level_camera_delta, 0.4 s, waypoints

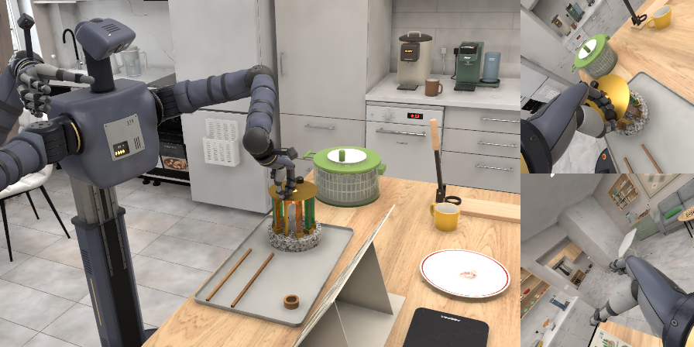R -369 219 960, 92 13 -37, -37 -5 -93, 96, tips 15 -12 123, 21 106 124, 4 106 125, -13 107 122, -28 104 102. L 34 676 1412, 0 100 0, -57 0 -82, 19, tips 15 -28 125, 24 -62 126, 7 -62 126, -10 -41 66, -21 -39 59. Camera 866, -2 40 92, 100 6 0

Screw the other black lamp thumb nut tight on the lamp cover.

R500500499 L500501499500523500484t501491497i498504498m500505498r500500495l501499496
